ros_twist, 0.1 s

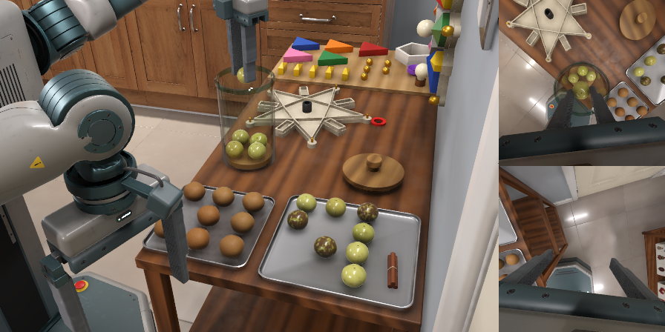R 605 -221 166, 0 0 -100, -27 -96 0, 128. L 473 337 216, 0 1 -100, 86 -51 -1, 36. Base. Camera 925 -511 636, -39 73 -56, 90 44 -5

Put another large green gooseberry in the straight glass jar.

right_twist: {linear: {x: 0.000, y: 0.000, z: 0.000}, angular: {x: 0.00, y: 0.00, z: 0.00}}
right_gripper: {position: 0.128}
left_twist: {linear: {x: 0.000, y: -0.004, z: -0.211}, angular: {x: 0.00, y: 0.00, z: 0.00}}
left_gripper: {position: 0.035}
cmd_vel: {linear: {x: 0.000, y: 0.000}, angular: {z: 0.00}}
